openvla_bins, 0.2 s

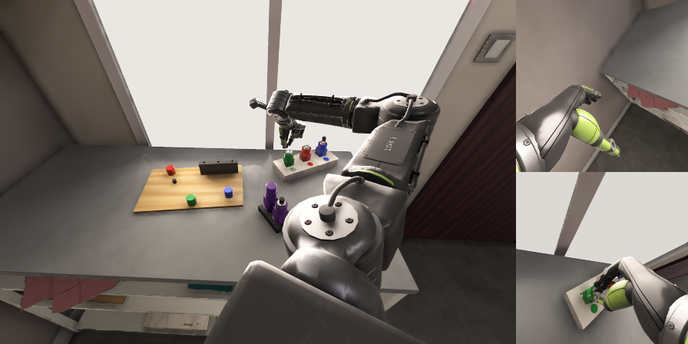R 105 -107 779, -1 73 69, 54 -57 61, 8, tips 15 35 124, 24 56 126, 7 59 125, -10 42 59, -22 41 53. L -548 206 279, 0 75 66, 89 30 -35, 96, tips 15 12 123, 21 -106 124, 4 -106 125, -13 -107 122, -28 -104 102. Base. Head -63 41. Camera 570, 0 -75 -66

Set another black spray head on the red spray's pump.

165 113 135 128 159 155 0 128 128 128 128 128 128 128 128 128 128 128 128 128 128 128 128 128 128 128 128 128 255 128 128 128 128 128 128 128 128 128 128 128 128 128 128 128 128 128 128 128 128
